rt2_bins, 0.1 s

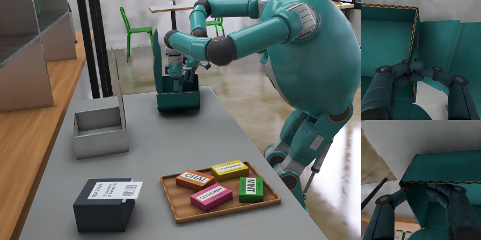R 478 -113 37, 31 -18 -94, 7 98 -16, 15, tips 0 -14 142, 12 18 146, -12 17 146. L 512 137 57, 2 -2 -100, 1 100 -2, 0, tips 0 7 128, 12 -2 129, -12 -1 127. Base. Camera 443 1693 550, 4 -93 -35, -100 -1 -8

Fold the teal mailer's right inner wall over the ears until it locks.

0 128 128 128 130 128 129 255 128 128 128 128 128 128 128 128 128 128 128 128 128 128 128 255 128 128 128 128 128 128 128 128 128 128 128 128
